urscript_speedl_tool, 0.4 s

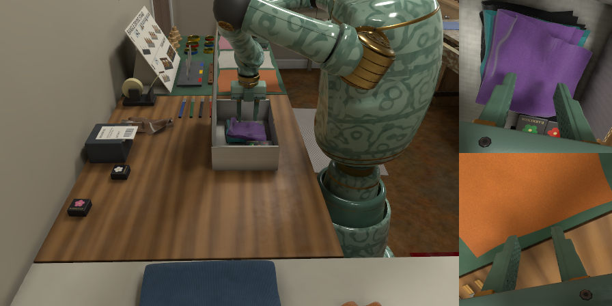R 98 535 1429, 0 100 1, 98 0 -22, 35. L 57 575 1045, 0 100 0, 100 0 0, 42. Base. Camera 648, 0 57 82, 100 0 0

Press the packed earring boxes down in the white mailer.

speedl(in_tool([0.000, 0.000, 0.000, 0.00, 0.00, 0.00]), a=5) # right
rq_move(174) # right
speedl(in_tool([-0.117, 0.046, -0.035, 0.01, 0.01, 0.00]), a=5) # left
rq_move(144) # left
set_base([0.000, 0.000, 0.000])
